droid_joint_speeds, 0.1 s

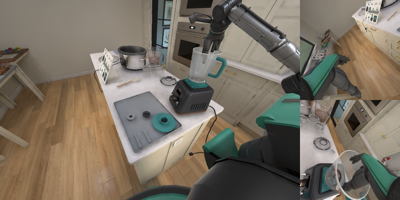R joints 103 88 -76 97 59 -98 51, 413 -572 357, -5 -4 -100, 60 -80 0, 90, tips 14 -1 126, 24 106 124, 6 102 127, -10 40 66, -21 39 60. L joints 32 79 8 112 80 -95 21, 410 405 375, 0 0 -100, -100 0 0, 96, tips 15 12 123, 21 -106 124, 4 -106 125, -13 -107 122, -28 -104 102. Torso joints 381. Base. Head -30 40. Camera 81 -43 534, 65 -38 -65, -50 -87 1

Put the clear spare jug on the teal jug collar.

[-0.10, -0.52, 0.02, -0.40, -0.45, -0.91, 1.29, 0.00, 0.000, 0.000, 0.000, 0.000, 0.000, 0.000, 0.000, 0.000, 0.000, 0.000, 0.000, 0.000, 0.000, 0.000, 0.000, 0.00, 0.00, 0.00, 0.01, 0.00, 0.00, 0.00, 0.00, 0.000, 0.000, 0.000, 0.000, 0.000, 0.000, 0.000, 0.000, 0.000, 0.000, 0.000, 0.000, 0.000, 0.000, 0.000, 0.000, 0.000, 0.000, 0.00, 0.00, 0.00]
